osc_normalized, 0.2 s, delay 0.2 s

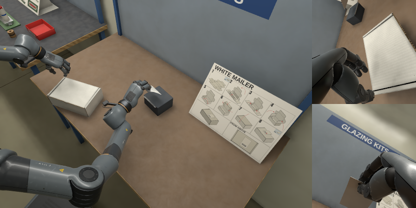R 697 -351 1066, 87 -6 -48, 47 -18 87, 0, tips 17 39 122, 24 51 124, 6 51 125, -13 51 120. L 599 124 1015, 15 22 -96, -48 87 13, 42, tips 16 -17 123, 26 -76 125, 6 -76 124, -15 -76 121. Base. Camera 113 -755 1811, 54 31 -78, 50 -87 0

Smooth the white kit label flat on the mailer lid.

[-0.094, 0.251, -0.013, 0.000, -0.002, 0.093, 1.00, 0.000, 0.000, 0.000, 0.000, 0.000, 0.000, 0.000, 0.000, 0.000, 0.000, 0.000, 0.000, 0.003, 0.001, 0.000, 0.000, 0.000, 0.000, 0.13, 0.000, 0.000, 0.000, 0.000, 0.000, 0.000, 0.000, 0.000, 0.000, 0.000, 0.000, 0.000, 0.000, 0.000, 0.000]
